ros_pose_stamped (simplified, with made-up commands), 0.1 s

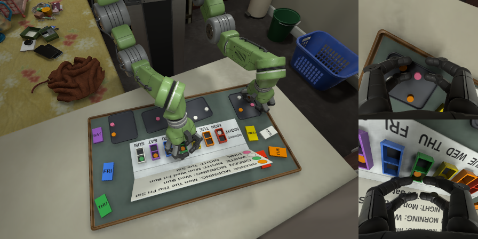R 598 -27 37, 32 13 -94, -39 92 0, 17, tips 18 -17 131, 18 16 131, -18 10 130, -18 -10 130. L 448 314 14, -13 25 -96, 88 47 0, 24, tips 18 20 131, 18 -20 131, -18 -21 131, -18 20 130. Base. Camera 810 -107 666, -48 12 -87, 23 97 0
right_pose: {position: {x: 0.5978, y: -0.0270, z: 0.0374}, orientation: {x: -0.197, y: 0.965, z: 0.034, w: 0.171}}
right_gripper: {position: 0.0175}
right_thumb: {thumb_x: 0.0184, thumb_y: -0.0174, thumb_z: 0.1308}
right_index: {index_x: 0.0184, index_y: 0.0161, index_z: 0.1311}
right_middle: {middle_x: -0.0184, middle_y: 0.0098, middle_z: 0.1304}
right_ring: {ring_x: -0.0184, ring_y: -0.0098, ring_z: 0.1304}
left_pose: {position: {x: 0.4479, y: 0.3137, z: 0.0143}, orientation: {x: -0.509, y: -0.849, z: -0.072, w: 0.122}}
left_gripper: {position: 0.0244}
left_thumb: {thumb_x: 0.0184, thumb_y: 0.0202, thumb_z: 0.1308}
left_index: {index_x: 0.0184, index_y: -0.0202, index_z: 0.1309}
left_middle: {middle_x: -0.0184, middle_y: -0.0207, middle_z: 0.1306}
left_ring: {ring_x: -0.0184, ring_y: 0.0201, ring_z: 0.1303}
base: {forward: 0.0000, left: 0.0000, turn_left: 0.000}

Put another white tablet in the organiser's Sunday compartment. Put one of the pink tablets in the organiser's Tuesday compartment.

right_pose: {position: {x: 0.5865, y: -0.0195, z: 0.0474}, orientation: {x: -0.187, y: 0.967, z: 0.032, w: 0.168}}
right_gripper: {position: 0.0273}
right_thumb: {thumb_x: 0.0184, thumb_y: -0.0212, thumb_z: 0.1308}
right_index: {index_x: 0.0184, index_y: 0.0209, index_z: 0.1311}
right_middle: {middle_x: -0.0184, middle_y: 0.0203, middle_z: 0.1303}
right_ring: {ring_x: -0.0184, ring_y: -0.0203, ring_z: 0.1303}
left_gripper: {position: 0.0243}
left_thumb: {thumb_x: 0.0184, thumb_y: 0.0206, thumb_z: 0.1314}
left_index: {index_x: 0.0184, index_y: -0.0200, index_z: 0.1309}
left_middle: {middle_x: -0.0184, middle_y: -0.0208, middle_z: 0.1309}
left_ring: {ring_x: -0.0184, ring_y: 0.0196, ring_z: 0.1303}
base: {forward: 0.0001, left: 0.0000, turn_left: 0.000}
